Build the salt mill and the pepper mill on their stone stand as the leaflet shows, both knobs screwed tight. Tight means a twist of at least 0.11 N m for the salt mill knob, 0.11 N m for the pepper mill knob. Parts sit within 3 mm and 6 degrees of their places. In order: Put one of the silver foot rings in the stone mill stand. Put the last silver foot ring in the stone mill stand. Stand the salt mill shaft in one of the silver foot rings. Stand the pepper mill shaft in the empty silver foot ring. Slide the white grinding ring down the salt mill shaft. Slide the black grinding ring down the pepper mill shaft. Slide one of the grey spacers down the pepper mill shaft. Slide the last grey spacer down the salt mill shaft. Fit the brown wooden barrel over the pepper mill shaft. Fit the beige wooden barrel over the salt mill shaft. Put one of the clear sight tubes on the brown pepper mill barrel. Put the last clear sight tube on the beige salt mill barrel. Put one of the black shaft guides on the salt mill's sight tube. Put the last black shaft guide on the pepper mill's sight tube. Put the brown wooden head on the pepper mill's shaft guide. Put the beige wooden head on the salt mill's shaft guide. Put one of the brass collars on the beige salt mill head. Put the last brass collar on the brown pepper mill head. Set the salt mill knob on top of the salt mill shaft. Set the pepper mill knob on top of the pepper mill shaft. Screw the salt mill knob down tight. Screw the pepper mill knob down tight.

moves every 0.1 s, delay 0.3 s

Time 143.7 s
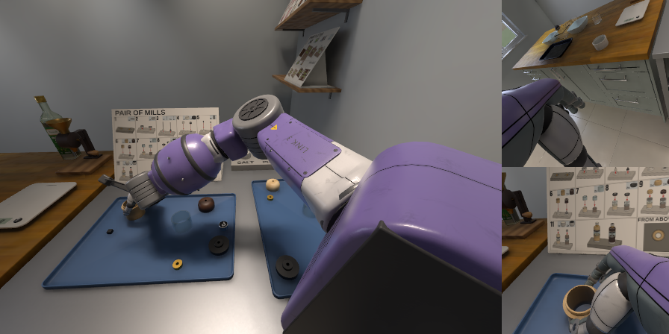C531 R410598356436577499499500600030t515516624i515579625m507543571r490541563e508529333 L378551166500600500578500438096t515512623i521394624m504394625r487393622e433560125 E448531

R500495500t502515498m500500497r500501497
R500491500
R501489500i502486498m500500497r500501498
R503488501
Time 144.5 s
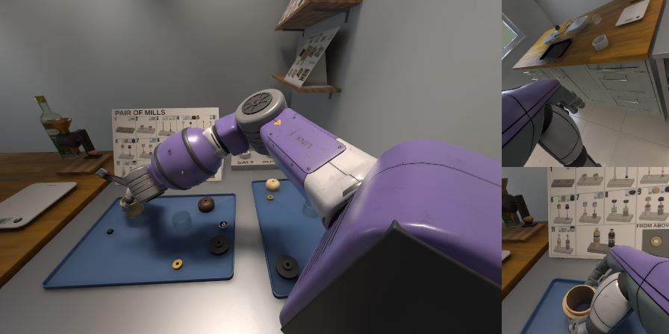C531 R411592356436577499499500600030t515516624i515579625m507544564r490543556e511525334 L378551166500600500578500438096t515512623i521394624m504394625r487393622e433560125 E448531

R542481515499504500500
R544481517499505500500
R545481519500507500500
R544481521500509499500
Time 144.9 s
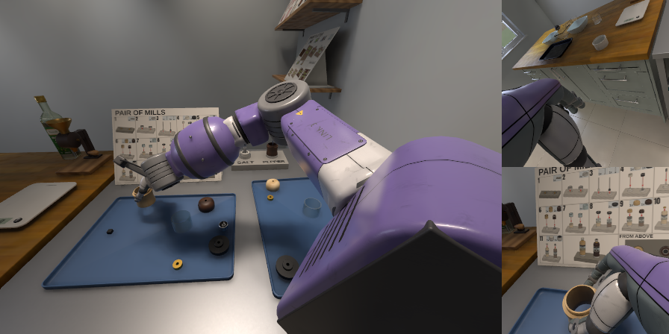C531 R425586361436576501502500600030t515516624i515579625m507544563r490543556e527521337 L378551166500600500578500438096t515512623i521394624m504394625r487393622e433560125 E448531

R542480523500510499500
R540480526500510500500
R539479529500511500500
R538480530500511500500
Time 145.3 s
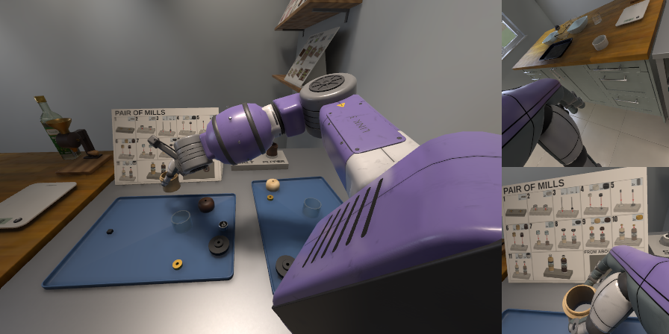C531 R442579368436576507511500599030t515516624i515579625m507544563r490543556e541519337 L378551166500600500578500438096t515512623i521394624m504394625r487393622e433560125 E448531

R536480531500510500500
R534480533500510499500
R533479535500510499500
R532478536500511500500
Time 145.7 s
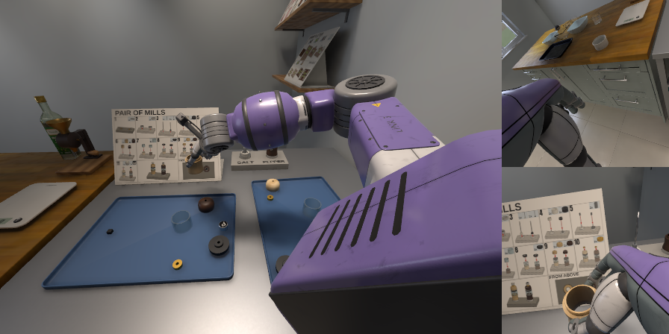C531 R461569383438576518529500596030t515516624i515579625m507544563r490543556e557520334 L378551166500600500578500438096t515512623i521394624m504394625r487393622e433560125 E448531

R529479537500511500500
R528479539501511500500
R526479541501510500500
R524479542500510500500
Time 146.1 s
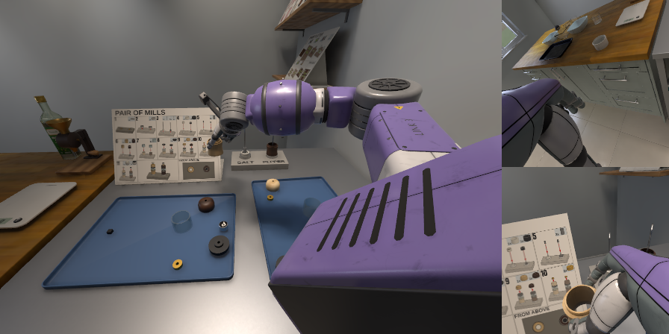C531 R474561396441577526541501591030t515516624i515579625m507544563r490543556e562520333 L378551166500600500578500438096t515512623i521394624m504394625r487393622e433560125 E448531

R521480543500510500500
R518481543501509500500
R516482545501507499500
R514486543501505499500
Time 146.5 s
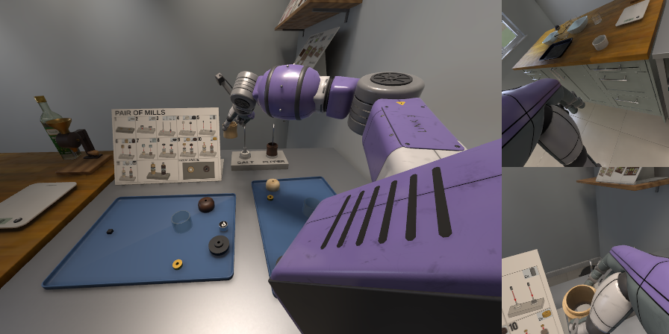C531 R486551416446577535556501583030t515516624i515579625m507544563r490543556e558516333 L378551166500600500578500438096t515512623i521394624m504394625r487393622e433560125 E448531

R512491538501504500500
R510498531
R507506523
R505515514
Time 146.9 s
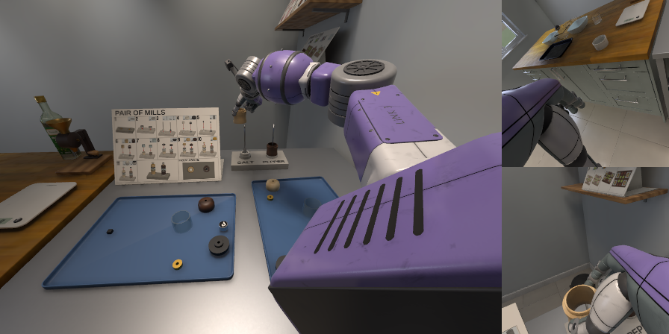C531 R493544433450577540563500578030t515516624i515579625m507544563r490543556e548514335 L378551166500600500578500438096t515512623i521394624m504394625r487393622e433560125 E448531

R502524507
R500532502
R500541500
R500546500
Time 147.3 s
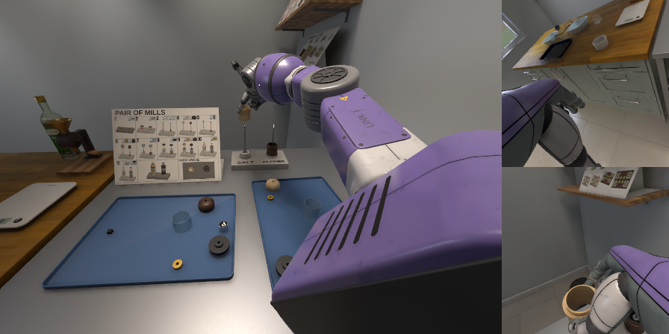C531 R496547443451577541564500577030t515516624i515579625m507544563r490543556e538517336 L378551166500600500578500438096t515512623i521394624m504394625r487393622e433560125 E448531

R500545500
R499542500
R499533500
R500525500
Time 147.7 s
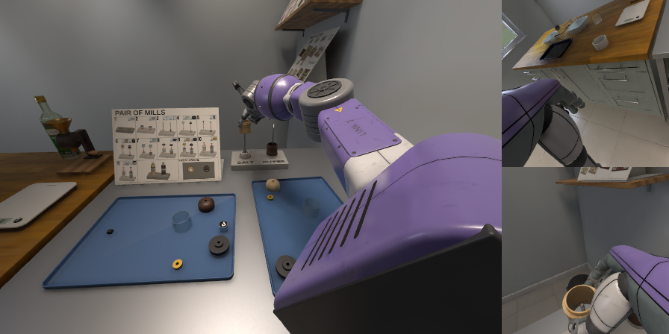C531 R497566444451577541564500577030t515516624i515579625m507544563r490543556e539525338 L378551166500600500578500438096t515512623i521394624m504394625r487393622e433560125 E448531

R501517499
R500510500
R500504500
R500501500
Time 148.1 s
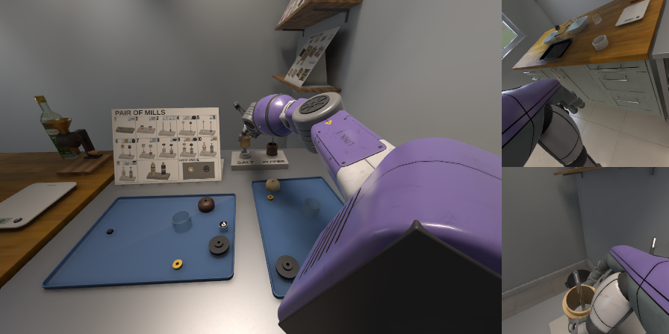C531 R496579444451577541564500577030t515516624i515579625m507544563r490543556e538529338 L378551166500600500578500438096t515512623i521394624m504394625r487393622e433560125 E448531

hold
hold
hold
R500502500499500501500
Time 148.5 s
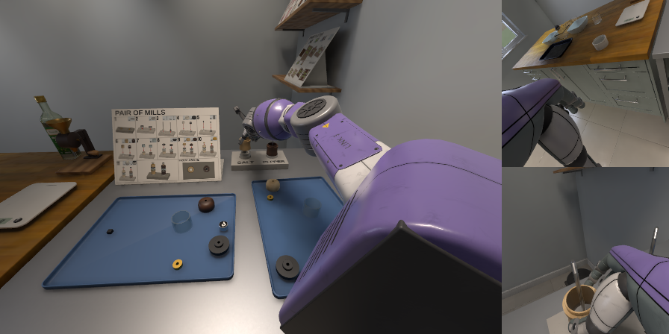C531 R496581444451576541564500577030t515516624i515579625m507544563r490543556e537530338 L378551166500600500578500438096t515512623i521394624m504394625r487393622e433560125 E448531

R501504499
R501506499
R501508500
R500509500
R499509500
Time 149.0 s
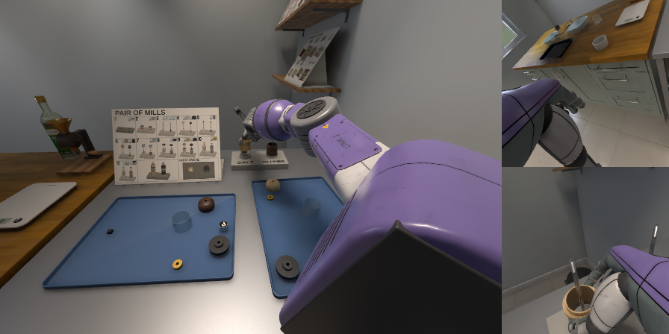C531 R497582443450576541564501577030t515516624i515579625m507544563r490543556e537530338 L378551166500600500578500438096t515512623i521394624m504394625r487393622e433560125 E448531

R500509500
R500509500
R500507500
R500505500
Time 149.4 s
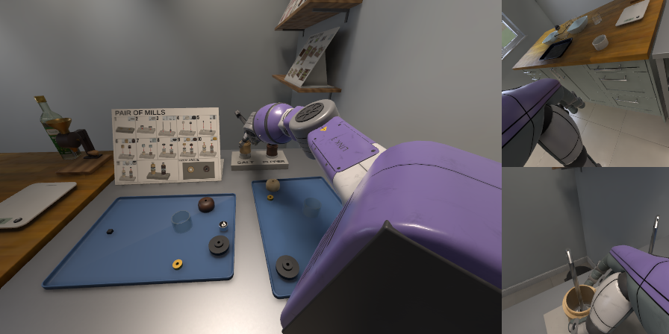C531 R497586443450576541564501577030t515516624i515579625m507544563r490543556e536533339 L378551166500600500578500438096t515512623i521394624m504394625r487393622e433560125 E448531

R500502500
hold
hold
Rt501507499i500493499
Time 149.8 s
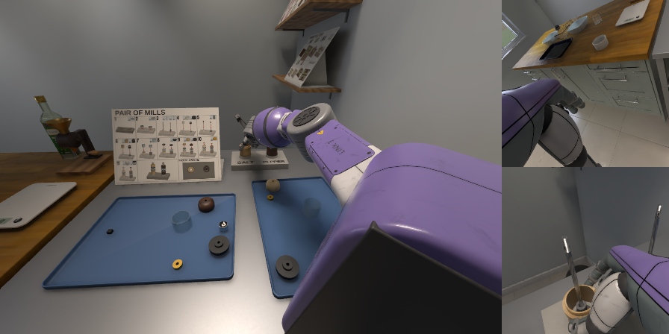C531 R497588443450576541564501577030t515516624i515579625m507544563r490543556e536534339 L378551166500600500578500438096t515512623i521394624m504394625r487393622e433560125 E448531

Rt499500500i500499500
Rt500499500i500501500
Rt500498500i500501500
Rt500498500i500502500
Rt500498500i500503500
R503496498t500492500i500508500m500499504r500498504
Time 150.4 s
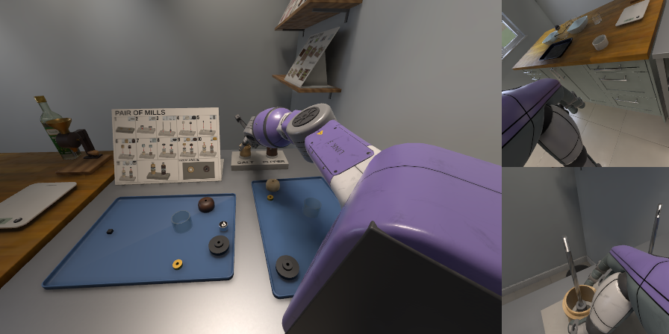C531 R497588443450576541564501577034t515514624i515581625m507544563r490543556e536534339 L378551166500600500578500438096t515512623i521394624m504394625r487393622e433560125 E448531

R505492496m500500506r500497506
R508488493m500500507r500497507
R511486491i500501500m500500506r500499506e526492498
R515488489m500499505r500500504e531493496
R518493486r500500503
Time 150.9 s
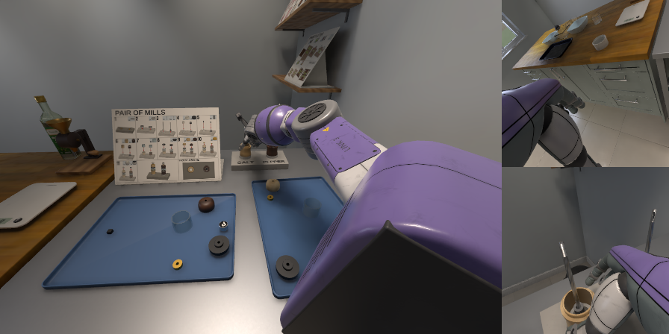C531 R498586442450576541564501577044t515507624i515588625m507544567r490541560e538532339 L378551166500600500578500438096t515512623i521394624m504394625r487393622e433560125 E448531

R524496477500498500500m500500502
R530495469500496500500
R534497463499493500500
R534500460499491501500
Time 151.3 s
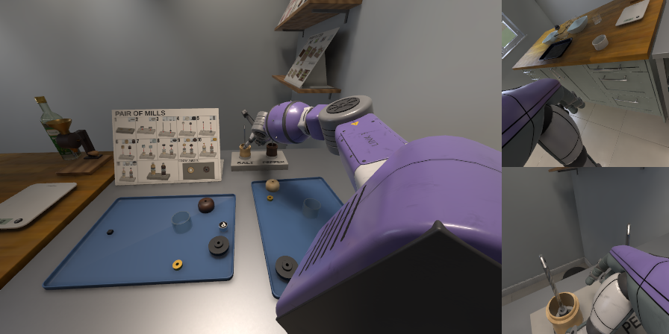C531 R506582435450576541563500577045t515505624i515588625m507543573r490540566e556529336 L378552166500600500578500438096t515512623i521394624m504394625r487393622e433561125 E448531

R533502459500489501500
R534502458500487500500e552540459
R533501458500486500500e543537456
R535502457500486500500e537530455
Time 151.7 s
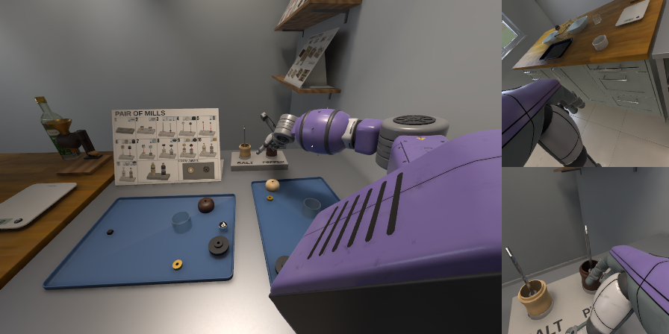C531 R521581418445576535554501584045t515506624i515588625m507544574r490540566e583539324 L378551166500600500578500438096t515512623i521394624m504394625r487393622e433561125 E448531

R534502458500487500500
R535502459499487500500
R534502459499486500500
R534502458500486500500
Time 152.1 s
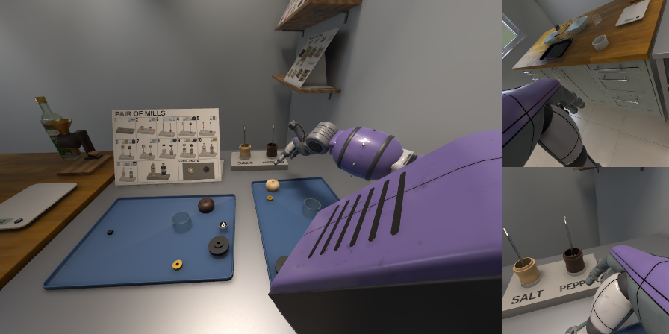C531 R535582400440576524537500593045t515506624i515588625m507544574r490540566e599553304 L378552166500600500578500438096t515512623i521394624m504394625r487393622e433561125 E448531

R534502458500487500500
R534502458500487500500e513504456
R532502460499488500500
R531502462499490500500
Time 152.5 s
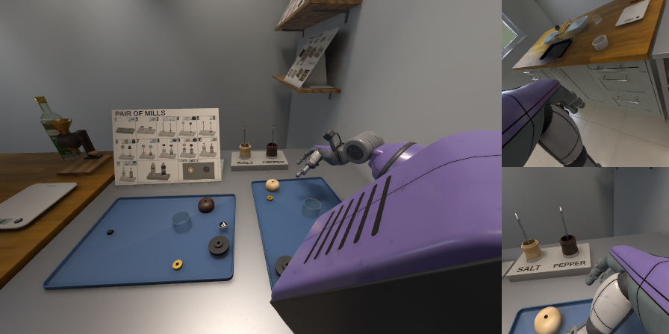C531 R549583381437576512519500598045t515506624i515588625m507544574r490540566e608559284 L378551166500600500578500438096t515512623i521394624m504394625r487393622e433561125 E448531

R524505467500493500500
R516510471500496500500
R505514480
R497516488499498500500
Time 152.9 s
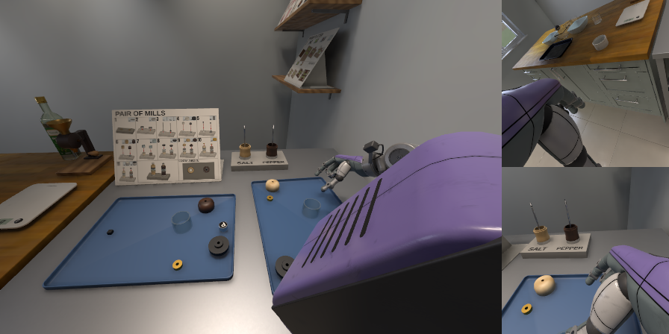C531 R561584365436577504505500600045t515506624i515588625m507544574r490540566e610562267 L378551166500600500578500438096t515512623i521394624m504394625r487393622e433561125 E448531

R494513495
R495508499
hold
R499501500
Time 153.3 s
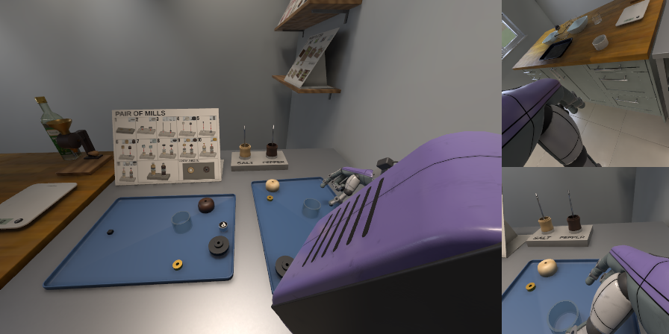C531 R561590359436577502503500600045t515506624i515588625m507544574r490540566e609564261 L378551166500600500578500438096t515512623i521394624m504394625r487393622e433561125 E448531

R500500500
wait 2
R498504500
R494508500
R489513500
